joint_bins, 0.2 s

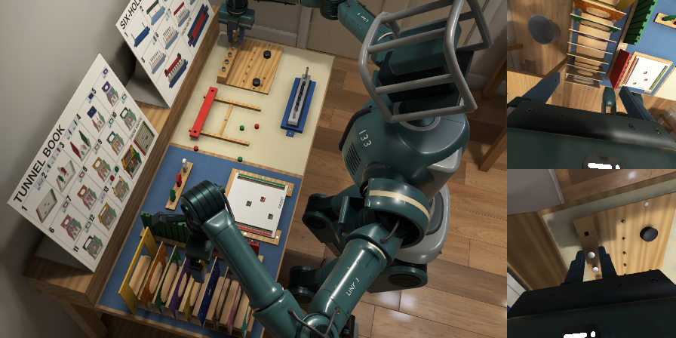R joints 85 49 -96 48 -85 81 -91, 565 -477 852, 1 2 -100, -100 1 -1, 26. L joints 111 72 -84 105 -75 114 -144, 384 372 1084, -1 0 -100, 0 -100 0, 110. Torso joints 349. Base. Camera 223 770 2067, 11 -53 -84, -97 -26 4

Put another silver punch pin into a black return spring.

128 128 128 128 128 128 128 2 128 128 128 128 128 128 128 255 128 128 128 128
